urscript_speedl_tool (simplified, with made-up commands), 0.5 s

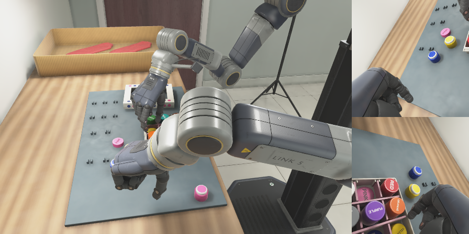R -57 461 624, 0 100 0, -58 0 -81, 23, tips 15 20 124, 15 74 125, 7 43 71, -10 41 61, -22 40 55. L -49 402 341, 0 100 1, 86 0 -51, 23, tips 15 -20 124, 15 -73 125, 7 -44 74, -10 -41 66, -21 -39 60. Base. Camera 513, 1 57 82, 100 -3 0

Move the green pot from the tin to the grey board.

right: speedl(in_tool([-0.058, -0.055, -0.115, -0.03, 0.01, -0.33]), a=5)
right: rq_move(192)
right: set_thumb([0.000, 0.000, 0.000])
right: set_index([0.000, 0.000, 0.000])
right: set_middle([0.001, 0.001, 0.002])
right: set_ring([0.000, 0.000, 0.002])
right: set_little([-0.001, 0.000, 0.004])
left: speedl(in_tool([0.136, -0.090, 0.013, 0.01, -0.01, 0.04]), a=5)
left: rq_move(197)
left: set_thumb([0.000, 0.000, 0.000])
left: set_index([0.000, 0.000, 0.000])
left: set_middle([0.000, 0.000, 0.000])
left: set_ring([0.000, 0.000, 0.000])
left: set_little([0.000, 0.000, 0.000])
set_base([0.000, 0.000, 0.000])
